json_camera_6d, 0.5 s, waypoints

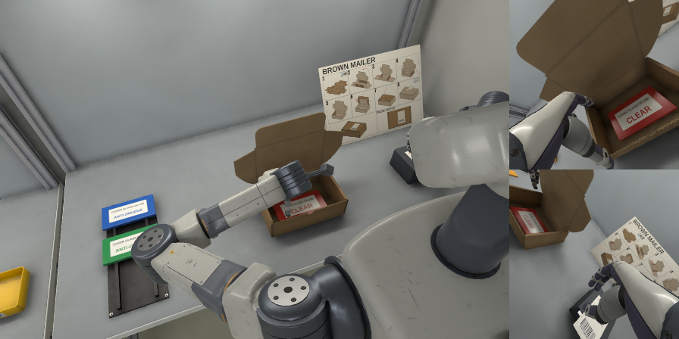R 497 -55 962, 5 67 74, -70 -50 51, 31, tips 15 24 125, 24 70 125, 6 70 125, -10 41 66, -22 39 60. L 73 80 929, 5 68 73, 33 68 -65, 96, tips 15 12 123, 24 -104 125, 6 -107 125, -10 -40 66, -21 -39 59. Base. Camera 868, -5 -68 -74
{"right": {"position": [0.497, -0.055, 0.962], "rotation": [-0.712, 0.543, -0.446, -0.700, -0.500, 0.509], "gripper": 0.031, "thumb": [0.015, 0.024, 0.125], "index": [0.024, 0.070, 0.125], "middle": [0.006, 0.070, 0.125], "ring": [-0.010, 0.041, 0.066], "little": [-0.022, 0.039, 0.060]}, "left": {"position": [0.073, 0.080, 0.929], "rotation": [0.943, -0.273, 0.189, 0.328, 0.681, -0.654], "gripper": 0.096, "thumb": [0.015, 0.012, 0.123], "index": [0.024, -0.104, 0.125], "middle": [0.006, -0.107, 0.125], "ring": [-0.010, -0.040, 0.066], "little": [-0.021, -0.039, 0.059]}, "base": [0.000, 0.000, 0.000]}

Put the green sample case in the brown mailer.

{"right": {"position": [0.497, -0.055, 0.962], "rotation": [-0.712, 0.544, -0.445, -0.700, -0.500, 0.510], "gripper": 0.031, "thumb": [0.015, 0.024, 0.125], "index": [0.024, 0.070, 0.126], "middle": [0.006, 0.069, 0.125], "ring": [-0.010, 0.041, 0.067], "little": [-0.021, 0.039, 0.060]}, "left": {"position": [-0.116, 0.133, 0.895], "rotation": [0.944, -0.271, 0.190, 0.327, 0.680, -0.657], "gripper": 0.096, "thumb": [0.015, 0.013, 0.123], "index": [0.024, -0.105, 0.125], "middle": [0.006, -0.107, 0.125], "ring": [-0.010, -0.040, 0.066], "little": [-0.021, -0.039, 0.059]}, "base": [0.000, 0.000, 0.000]}
